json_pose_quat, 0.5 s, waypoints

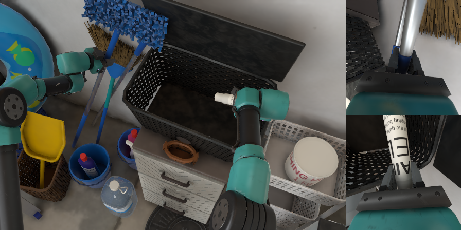R 833 -152 260, 47 19 -86, 84 22 50, 34. L 808 476 145, 79 -29 -54, 46 86 23, 23. Camera 182 -174 1227, 43 23 -87, 50 -87 1
{"right": {"position": [0.833, -0.152, 0.260], "rotation": [0.135, 0.584, 0.769, 0.224], "gripper": 0.034}, "left": {"position": [0.808, 0.476, 0.145], "rotation": [0.482, 0.267, 0.834, -0.018], "gripper": 0.023}}

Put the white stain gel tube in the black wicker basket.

{"right": {"position": [0.829, -0.010, 0.122], "rotation": [-0.041, 0.735, 0.634, 0.238], "gripper": 0.001}, "left": {"position": [0.807, 0.477, 0.141], "rotation": [0.480, 0.267, 0.836, -0.018], "gripper": 0.000}}
